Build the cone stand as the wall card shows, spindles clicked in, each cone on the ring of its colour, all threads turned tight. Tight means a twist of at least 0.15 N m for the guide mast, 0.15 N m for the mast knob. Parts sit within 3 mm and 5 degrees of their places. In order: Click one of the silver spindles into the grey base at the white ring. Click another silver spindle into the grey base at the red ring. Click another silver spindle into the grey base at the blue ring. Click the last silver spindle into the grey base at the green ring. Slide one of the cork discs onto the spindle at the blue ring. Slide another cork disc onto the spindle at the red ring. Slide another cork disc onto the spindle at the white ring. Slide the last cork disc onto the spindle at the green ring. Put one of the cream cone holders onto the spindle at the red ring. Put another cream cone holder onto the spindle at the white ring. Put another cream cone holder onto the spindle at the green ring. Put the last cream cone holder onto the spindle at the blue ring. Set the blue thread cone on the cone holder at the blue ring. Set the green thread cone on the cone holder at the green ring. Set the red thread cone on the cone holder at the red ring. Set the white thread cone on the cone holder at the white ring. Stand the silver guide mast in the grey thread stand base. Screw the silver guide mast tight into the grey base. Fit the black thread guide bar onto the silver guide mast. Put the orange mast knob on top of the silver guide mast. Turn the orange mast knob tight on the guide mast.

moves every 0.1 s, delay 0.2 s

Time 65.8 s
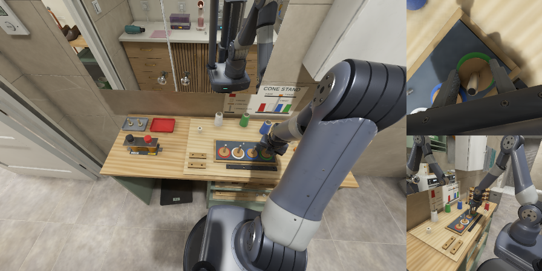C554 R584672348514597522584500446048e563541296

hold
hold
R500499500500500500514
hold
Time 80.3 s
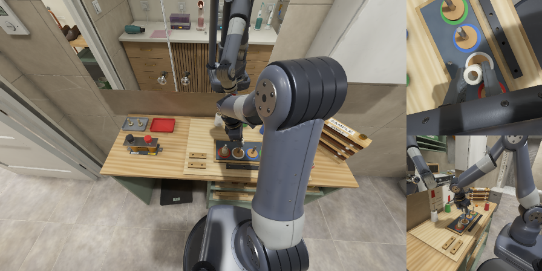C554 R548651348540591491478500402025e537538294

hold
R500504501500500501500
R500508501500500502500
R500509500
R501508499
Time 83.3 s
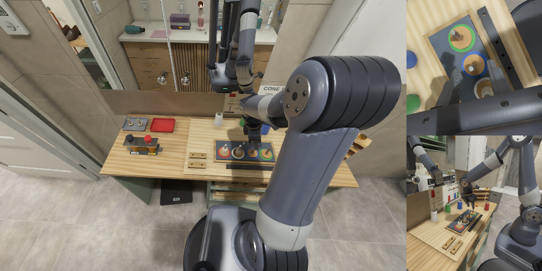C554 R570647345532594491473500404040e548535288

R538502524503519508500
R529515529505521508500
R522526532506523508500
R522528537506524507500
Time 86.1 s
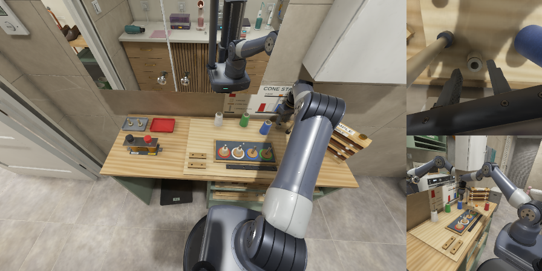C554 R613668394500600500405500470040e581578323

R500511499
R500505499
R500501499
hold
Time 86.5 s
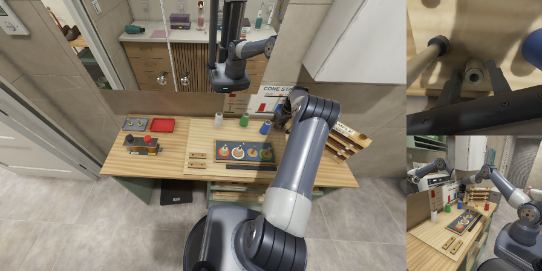C554 R613675394500600500404500471040e581580324

R500500499500500500479
hold
hold
hold
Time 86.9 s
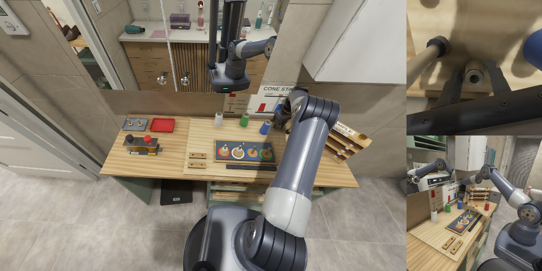C554 R613675393500600500404500471032e581580324

hold
hold
R496488498
R490477494
R483471484
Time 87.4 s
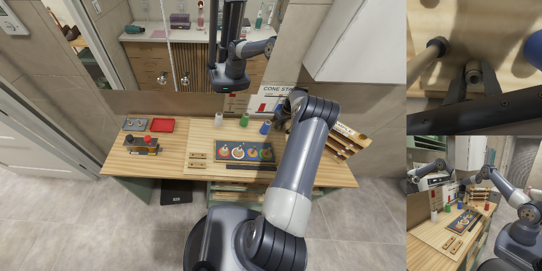C554 R613675393500600500404500471025e581580324

R478472473
R479477463
R483482456
R485483455
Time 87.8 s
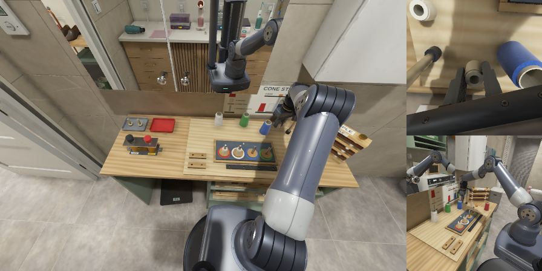C554 R605662383500600500404500471025e575562315

R483481457
R479479460
R475479463
R472483463
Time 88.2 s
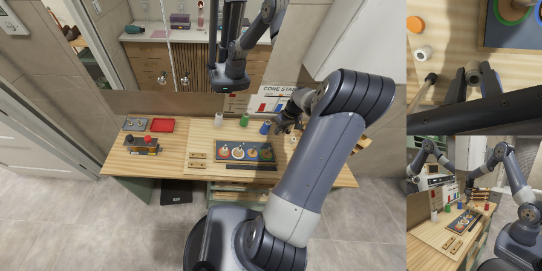C554 R598656366500600500404500471025e571550305

R472490463
R476498468
R482502476
R491503487
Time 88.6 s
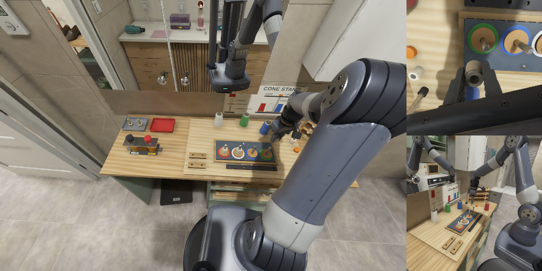C554 R586650349500600500404500471025e562537289

R497501495
hold
hold
hold
hold
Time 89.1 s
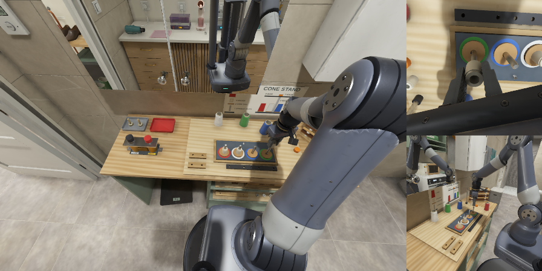C554 R583651346500600500404500471025e561536287

R501500500
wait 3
R500503499
R500506499
R500508499
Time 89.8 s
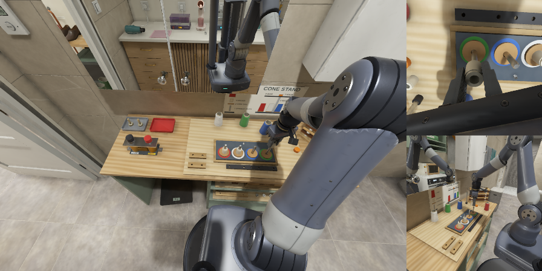C554 R583652346500600500404500471025e561536288

R500508499
R500511499
R500514499
R500518500
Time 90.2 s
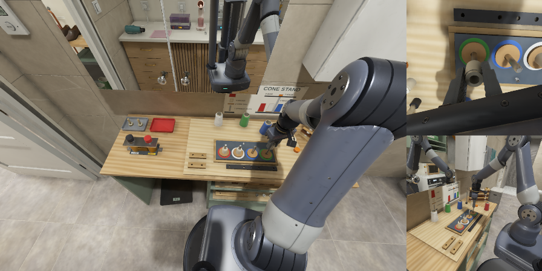C554 R583656346500600500404500471025e562537290

R500521500
R500523499
R500522499
R500515499
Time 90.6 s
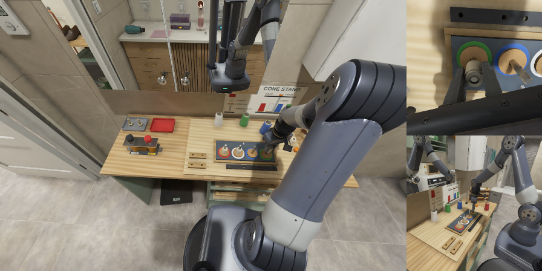C554 R583665346500600500404500470025e564541296

R500507499
hold
hold
hold
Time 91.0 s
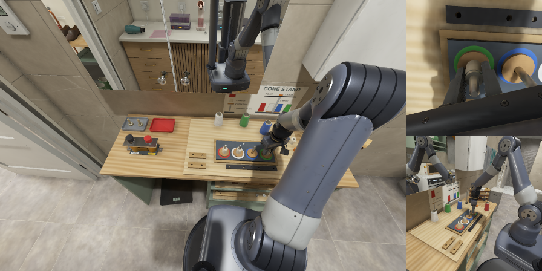C554 R583670346500600500404500470025e565543299

R500500499500500500511
hold
hold
hold
hold
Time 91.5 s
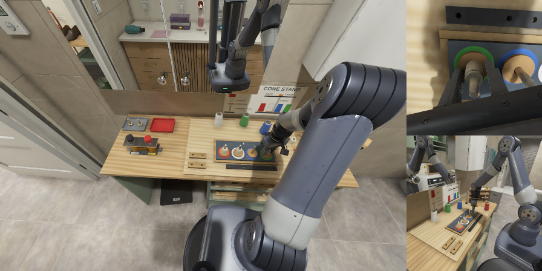C554 R583670346500600500404500470036e565543299

hold
R501492500
R501485498
R504482492
R508482486
R514485485
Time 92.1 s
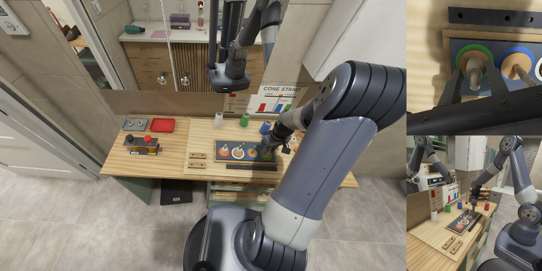C554 R583666345500600500404500470036e565542297

R518490487
R524494495
R529497504500500500504
R531498511
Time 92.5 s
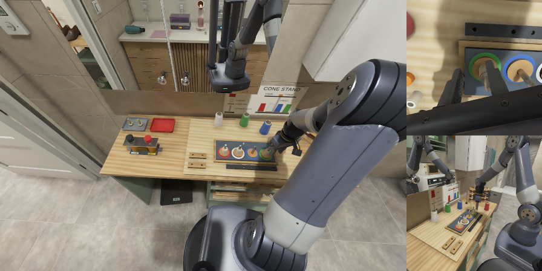C554 R592660340500600500404500470036e567538290

R530498515
R528500518
R526502521
R525503523
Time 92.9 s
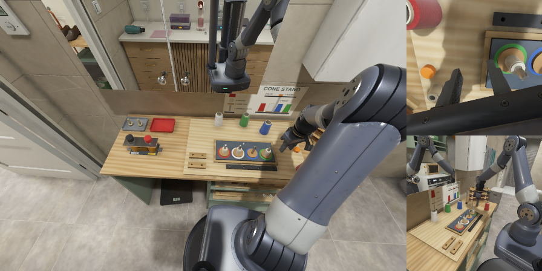C554 R603659345500600500404500471040e572541292

R524504523
R524506523
R523507523
R521507522
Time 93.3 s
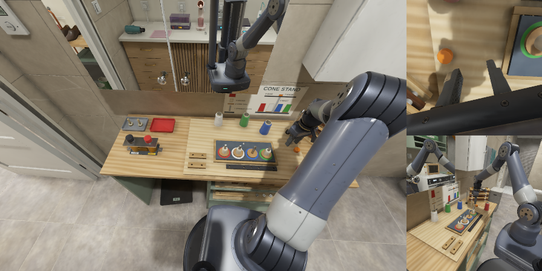C554 R614661355500600500404500471040e578548299

R519507520
R516506516
R512504512
R506502506
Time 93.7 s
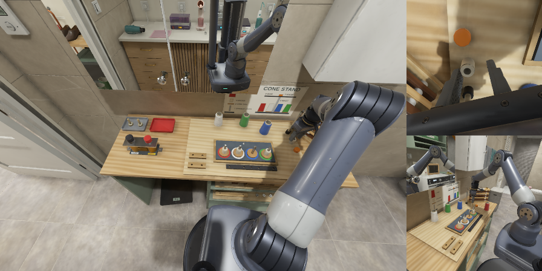C554 R623664365500600500404500471040e584557306

hold
hold
hold
hold
hold
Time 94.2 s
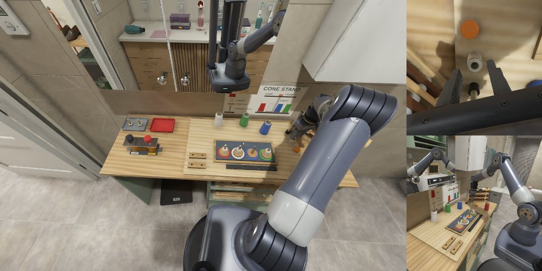C554 R625665367500600500404500471040e586561308

hold
R499499499
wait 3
R500510499
R500520499
R500522499
R500516499
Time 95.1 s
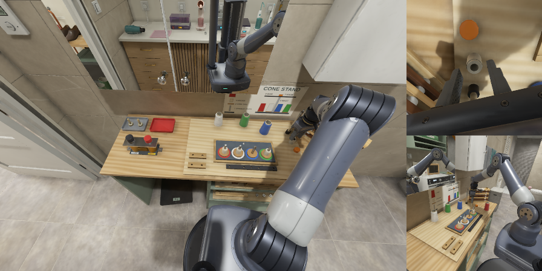C554 R625668367500600500404500471040e586561309

R499510499
R499505499
hold
R500500499
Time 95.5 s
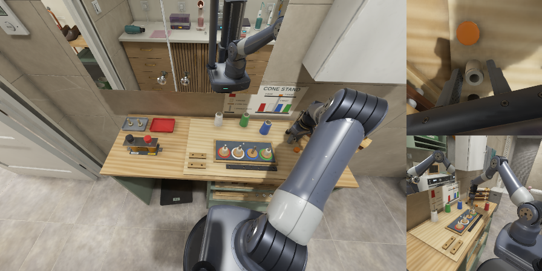C554 R625675367500600500404500471040e588565311

R500499499500500500479
hold
hold
hold
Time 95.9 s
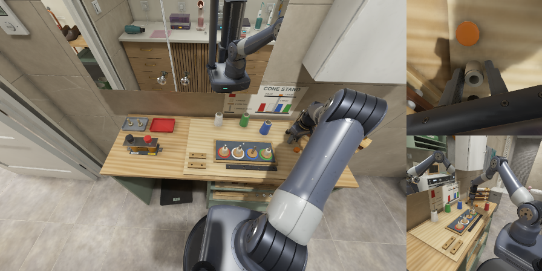C554 R625675367500600500404500471026e588566311

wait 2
R494489498
R487478495
R474473490
R462473486
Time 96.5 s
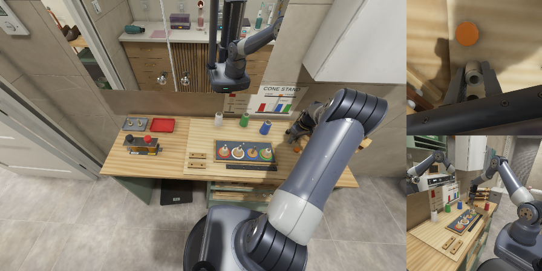C554 R623672367500600500404500471025e585562309

R456475485
R454478484
R453481484
R452481484
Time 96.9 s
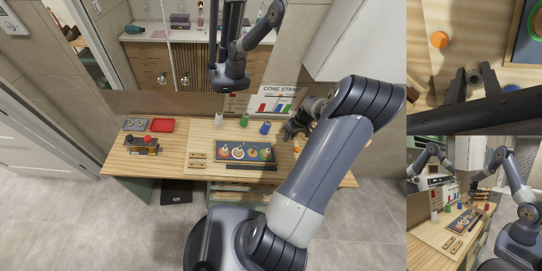C554 R607661361500600500404500471025e574548302

R453481485
R453481485
R453486484
R453492482
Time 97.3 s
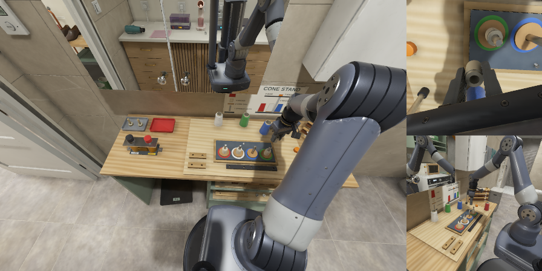C554 R589654355500600500404500471025e565541295

R460498484
R470501488
R484501493
hold
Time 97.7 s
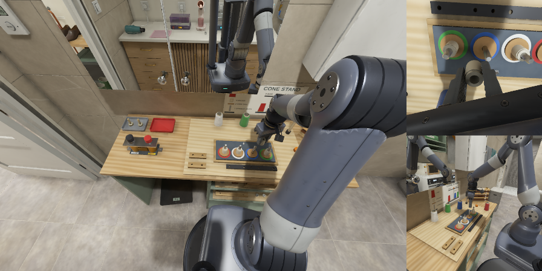C554 R569651348500600500404500471025e555535288

hold
hold
hold
hold
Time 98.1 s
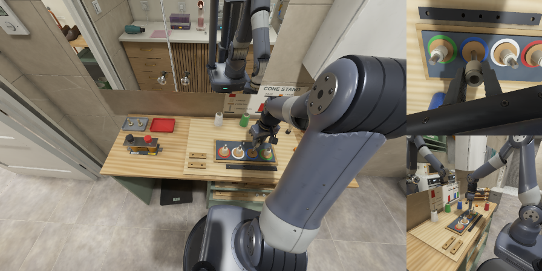C554 R565651347500600500404500471025e554534286

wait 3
R500503500
R500507499
R500508499
R501508499
R500511499
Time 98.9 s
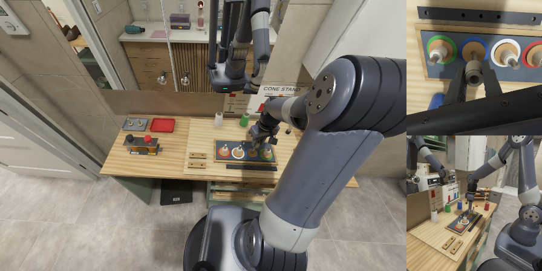C554 R565653347500600500404500471025e554535288

R500515500
R500519500
R501521499
R501522499
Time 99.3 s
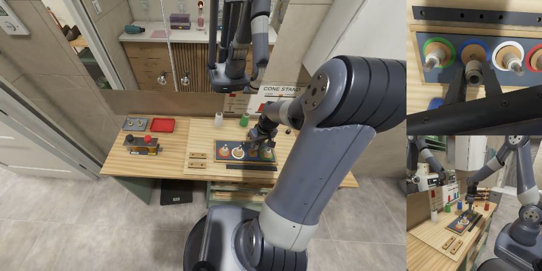C554 R565658347500600500404500471025e554537291

R500522499
R500515499
R500507499
hold
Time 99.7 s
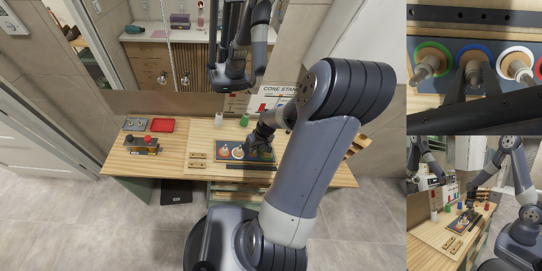C554 R565668347500600500404500470025e556541298

hold
hold
R500500500500500500511
hold
hold
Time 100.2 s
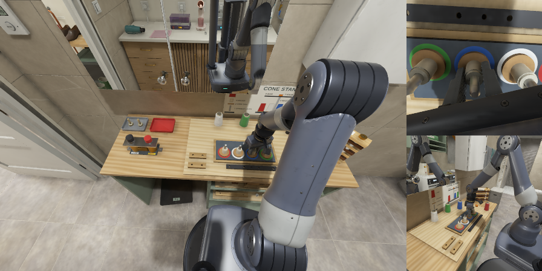C554 R565669347500600500404500470025e556542299

R501499499
hold
hold
hold
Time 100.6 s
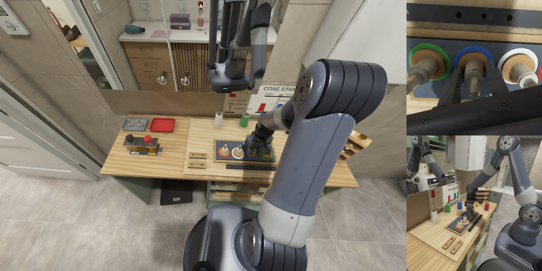C554 R565670347500600500404500470036e556542299

R499488502
R500476506501500500522
R503469517
R507469529
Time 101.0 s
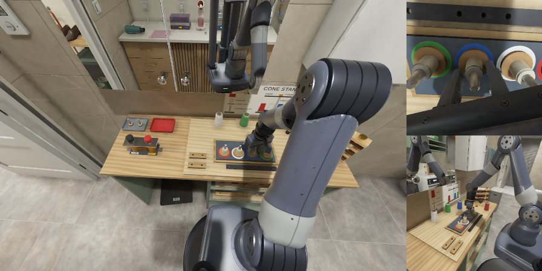C554 R565666347500600500404500470038e556541298

R516476537
R526485538
R533491536
R536492534
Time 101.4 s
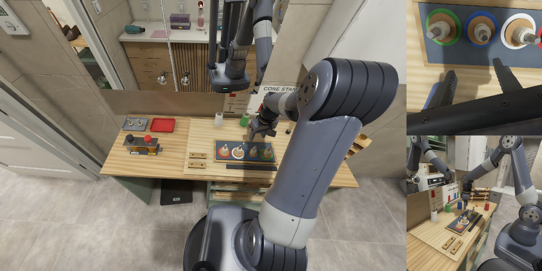C554 R572654363500600500404500471058e558542299

R535492533
R532493533
R523497531
R514501525
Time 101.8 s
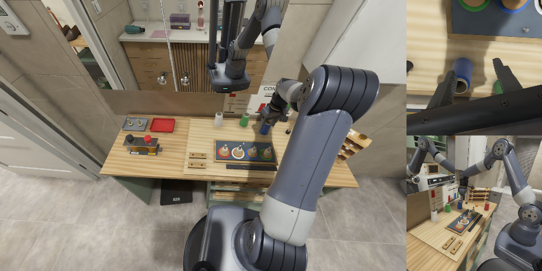C554 R587651378500600500404500471058e565550308

R507501514
hold
hold
hold
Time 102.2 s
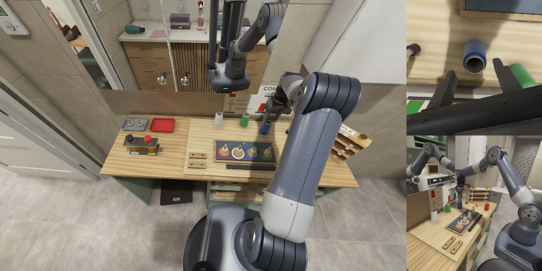C554 R590651385500600500404500471058e567555312

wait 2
R499505499
R499512499
R500518499
R500520499
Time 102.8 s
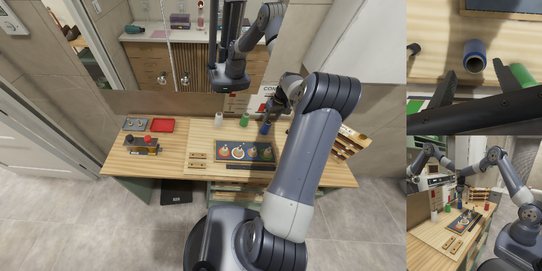C554 R590652385500600501404500471058e567556313

R500519498
R500516499
R500510499
R500505499
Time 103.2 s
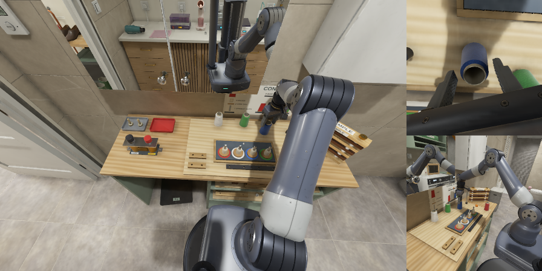C554 R590660385500600500404500471058e568559315

hold
hold
R500499499500499500478
hold
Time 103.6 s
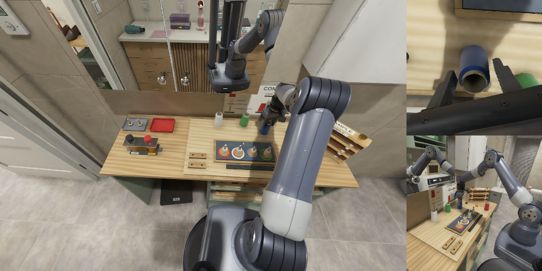C554 R590664385500600501404500471058e568560316

R500499499500500500500
hold
hold
hold
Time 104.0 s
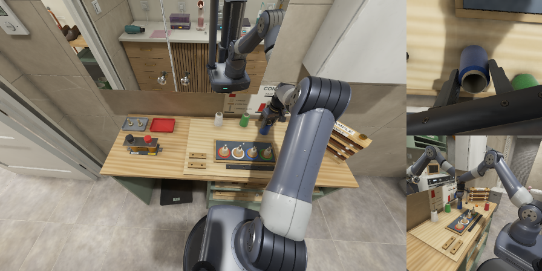C554 R590664385500600500405500470044e568560316

R498488495
R495477490500500500504
R488471480
R482472470
R478475464
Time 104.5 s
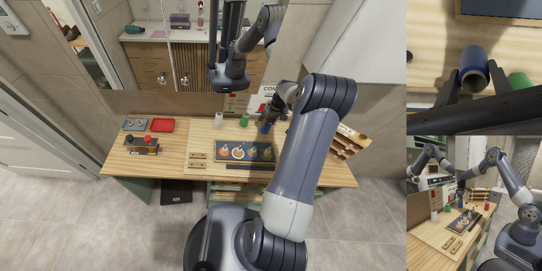C554 R588658382500600500405500470044e567557314

R476478462
R477477463
R479475463
R478479462
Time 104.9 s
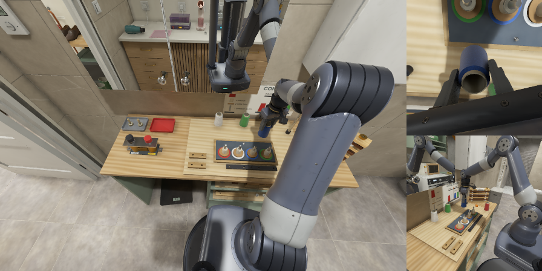C554 R579647367500600501405500470044e561543300

R475485463
R477493470
R482498478
R490500487
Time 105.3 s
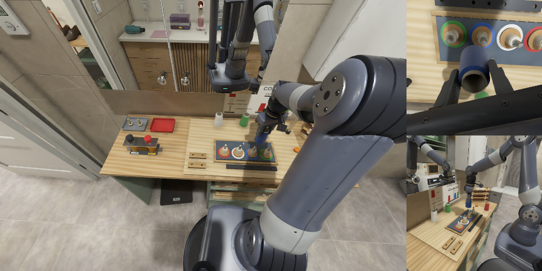C554 R569639351500600501405501470044e554533285

hold
hold
hold
R501508500
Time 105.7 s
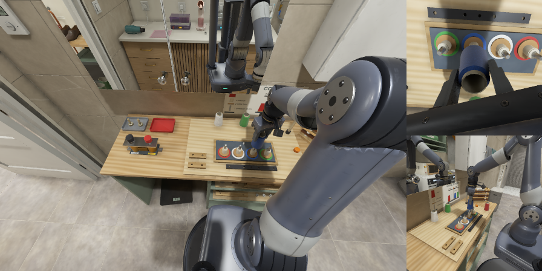C554 R565640347500600500405500470044e552531279

R500516500
R500520500
R500519499
R501514499
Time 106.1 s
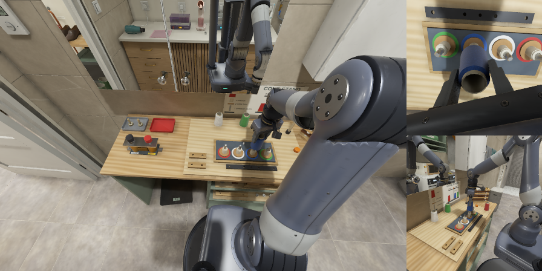C554 R565645347500600500405500470044e553533283

R501510499
R500511499
R500513499
R500515500
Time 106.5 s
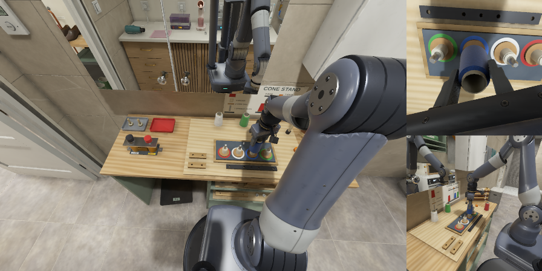C554 R565651347500600500405500470044e553534286

R500514499
R500510499
R501505499
hold
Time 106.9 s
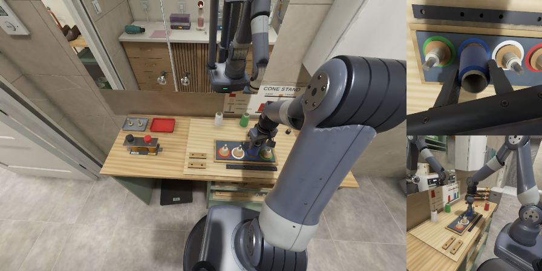C554 R565657347500600500405500470044e554536291

hold
R500500500500500500510
hold
hold
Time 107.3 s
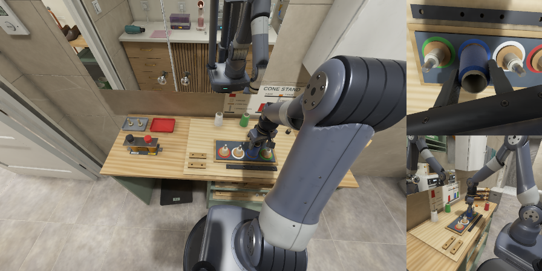C554 R565658347500600500405500470049e555537291

hold
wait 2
R500485500
R499472504501500500504
R497471518504497501500
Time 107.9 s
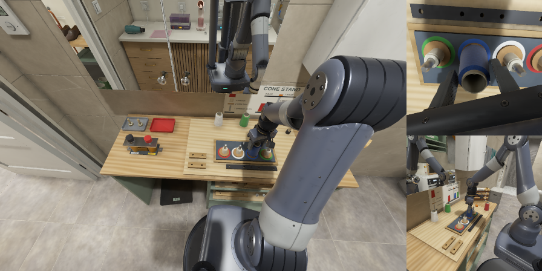C554 R565657347500600500405500470054e554537291

R495478534508493503500
R497491548512488505500
R500502554514484506500
R503507556514482507500
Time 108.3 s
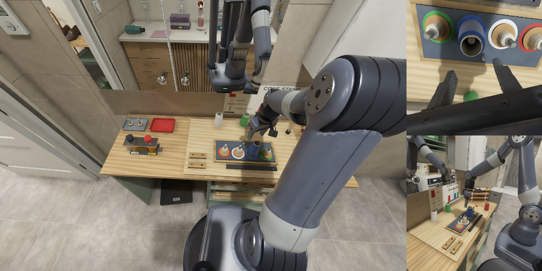C554 R563647361495599511408500460058e554536290

R504508556514481509500
R502508555512482509500
R499506554510484507500
R497503546506488504500
